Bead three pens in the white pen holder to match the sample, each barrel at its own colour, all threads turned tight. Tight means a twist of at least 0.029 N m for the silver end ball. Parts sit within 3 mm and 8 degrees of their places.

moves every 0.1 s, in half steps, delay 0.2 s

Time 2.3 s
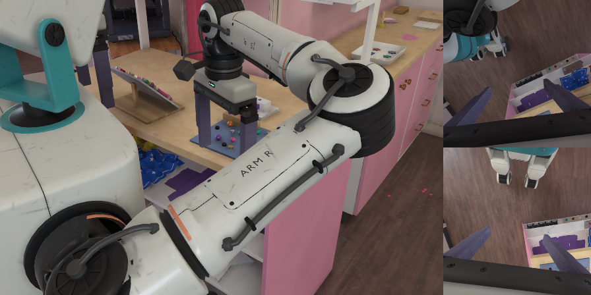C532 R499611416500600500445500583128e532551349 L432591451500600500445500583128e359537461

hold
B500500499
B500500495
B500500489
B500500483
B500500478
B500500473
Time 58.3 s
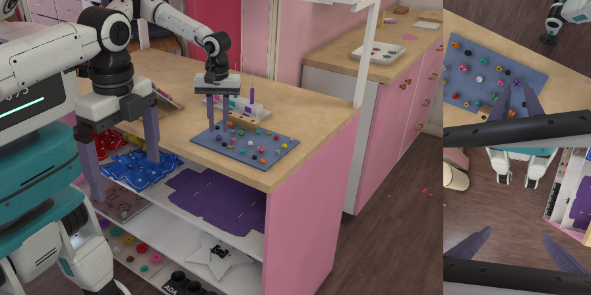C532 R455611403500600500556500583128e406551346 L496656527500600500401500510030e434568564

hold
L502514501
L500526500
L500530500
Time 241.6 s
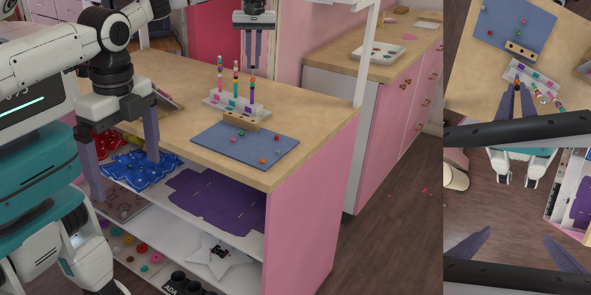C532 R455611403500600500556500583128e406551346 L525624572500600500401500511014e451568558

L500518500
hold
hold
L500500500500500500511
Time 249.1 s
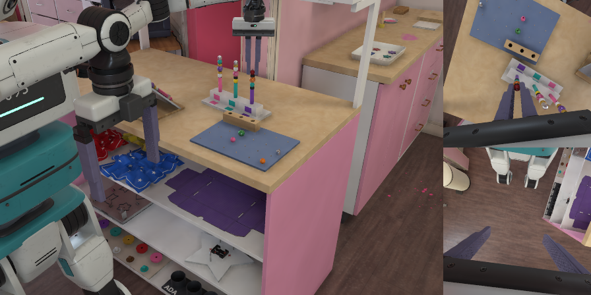C532 R455611403500600500556500583128e406551346 L524628572500600500401500511014e451569559

hold
L500496500
L500484500
L501470498500498500500
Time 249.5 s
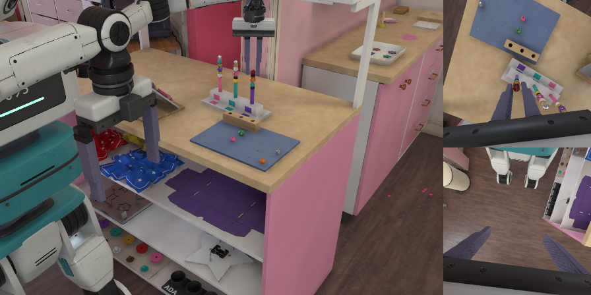C532 R455611403500600500556500583128e406551346 L524628572500600500401500511021e451569559

L503468487500492500500
L508476471500486500500
L511496453500476500500
L512518439500466500500
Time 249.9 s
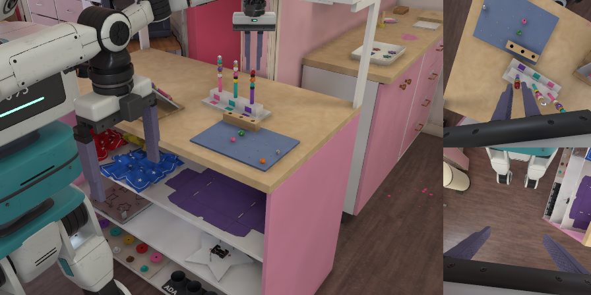C532 R455611403500600500556500583128e406551346 L525623570500600500400500508021e452569558

L514532433500464500500
L516536431499464502500
L516540431499462502500
L516540434498462499500
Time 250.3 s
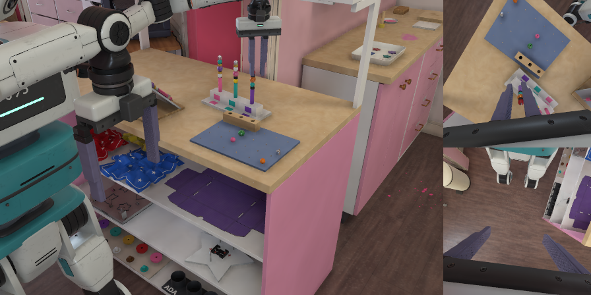C532 R455611403500600500556500583128e406551346 L527626558500600501401500486021e453570558

L514538433498462499500
L514538433498462499500
L516540431500462500500
L516538434500462500500
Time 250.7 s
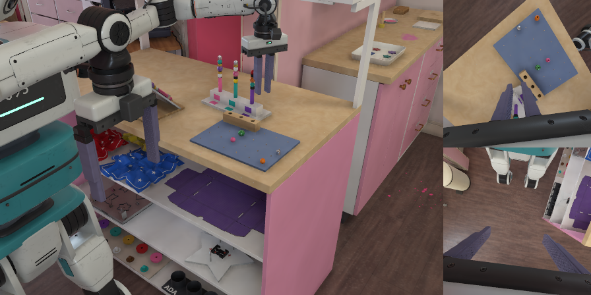C532 R455611403500600500556500583128e406551346 L531634543500600500409500458021e457573556

L516538434500462500500
L514538433498462499500
L514538433498464499500
L516538434500464500500
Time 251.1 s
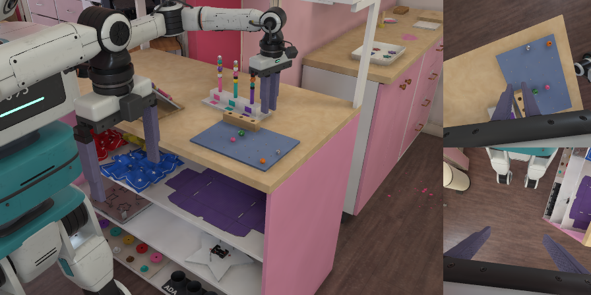C532 R455611403500600500556500583128e406551346 L534643528500600500425500434021e463579552

L517538432500462500500
L516538434500464500500
L511530447500470500500
L507522462498478499500
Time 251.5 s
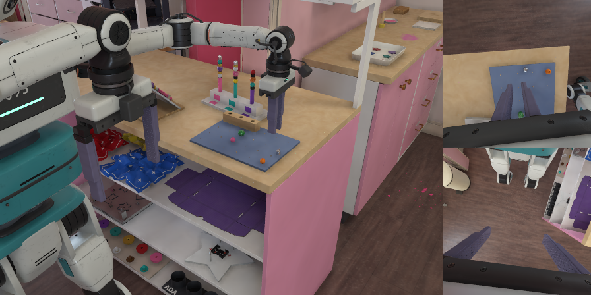C532 R455611403500600500556500583128e406551346 L537651514500600500447500415021e470587546

L505512481500488497500
L501504493
L500500497500500500500
L500500500
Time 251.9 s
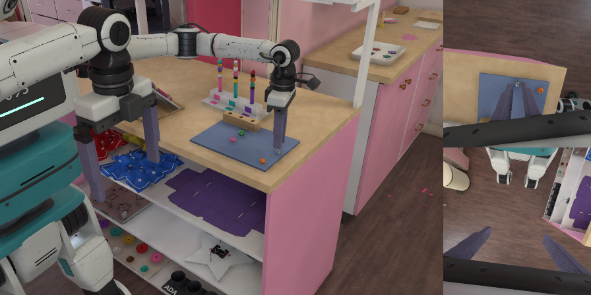C532 R455611403500600500556500583128e406551346 L539656505500600500462500408021e474592542

L502502501
L502514501
L500526500
L500532500
